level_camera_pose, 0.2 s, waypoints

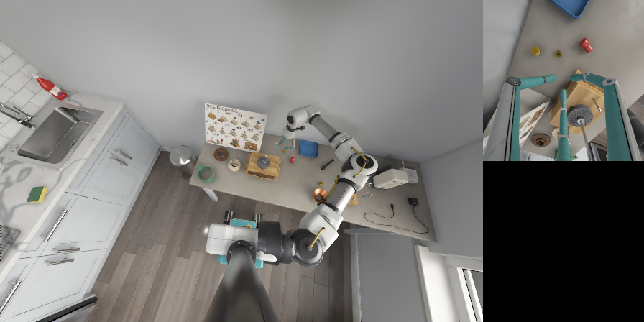R 273 945 530, -1 100 -1, -23 -2 -97, 31, tips 0 -23 198, 19 11 198, -19 11 198. Base. Camera 1080, 0 91 41, 100 0 0
R568736382499600499477498403031t500500500i500500500m500500500 B500500500

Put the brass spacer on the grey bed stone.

R577750389500600500477500403018t500510498i488493497m512493497
